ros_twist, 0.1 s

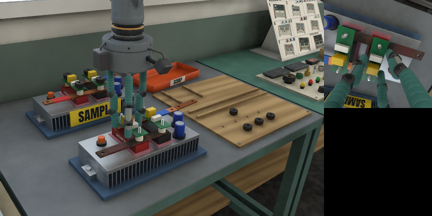R 451 -420 109, 0 1 -100, 50 87 1, 44. Camera 829 139 494, -58 -68 -45, -78 63 6

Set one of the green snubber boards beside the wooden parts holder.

twist: {linear: {x: -0.003, y: -0.001, z: 0.031}, angular: {x: 0.00, y: 0.00, z: 0.00}}
gripper: {position: 0.041}
